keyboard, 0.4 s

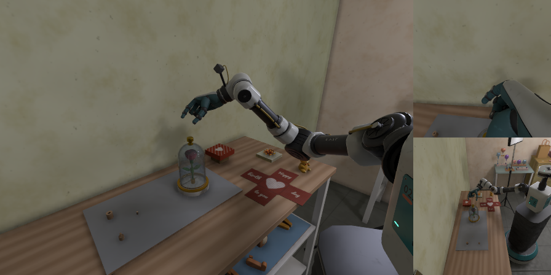R -72 222 729, -63 64 -43, -57 -1 82, 47, tips 15 4 125, 15 89 126, 6 43 74, -10 40 66, -21 39 60. Base. Camera 540, -1 38 92, 100 3 0

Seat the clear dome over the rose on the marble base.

esc
